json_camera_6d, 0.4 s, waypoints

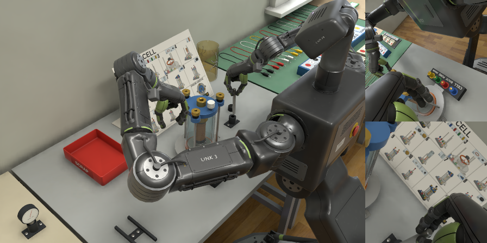R 194 -110 1466, -1 79 62, -92 -24 30, 2, tips 16 38 123, 24 53 125, 6 56 125, -10 41 58, -21 40 53. L -32 1 1124, -1 79 62, -90 26 -36, 35, tips 15 -21 125, 24 -72 125, 7 -72 125, -10 -41 65, -21 -39 60. Base. Camera 965, 1 -79 -62
{"right": {"position": [0.194, -0.110, 1.466], "rotation": [-0.385, 0.567, -0.728, -0.923, -0.244, 0.298], "gripper": 0.002, "thumb": [0.016, 0.038, 0.123], "index": [0.024, 0.053, 0.125], "middle": [0.006, 0.056, 0.125], "ring": [-0.010, 0.041, 0.058], "little": [-0.021, 0.040, 0.053]}, "left": {"position": [-0.032, 0.001, 1.124], "rotation": [0.444, 0.556, -0.703, -0.896, 0.264, -0.358], "gripper": 0.035, "thumb": [0.015, -0.021, 0.125], "index": [0.024, -0.072, 0.125], "middle": [0.007, -0.072, 0.125], "ring": [-0.010, -0.041, 0.065], "little": [-0.021, -0.039, 0.060]}, "base": [0.000, 0.000, 0.000]}

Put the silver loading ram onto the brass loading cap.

{"right": {"position": [0.193, -0.187, 1.405], "rotation": [-0.388, 0.568, -0.726, -0.922, -0.242, 0.303], "gripper": 0.000, "thumb": [0.016, 0.054, 0.117], "index": [0.022, 0.047, 0.122], "middle": [0.006, 0.046, 0.120], "ring": [-0.010, 0.041, 0.058], "little": [-0.022, 0.042, 0.051]}, "left": {"position": [-0.037, 0.004, 1.121], "rotation": [0.448, 0.553, -0.702, -0.894, 0.263, -0.363], "gripper": 0.036, "thumb": [0.015, -0.021, 0.125], "index": [0.024, -0.072, 0.125], "middle": [0.007, -0.072, 0.125], "ring": [-0.010, -0.041, 0.065], "little": [-0.021, -0.039, 0.060]}, "base": [0.000, 0.000, 0.000]}
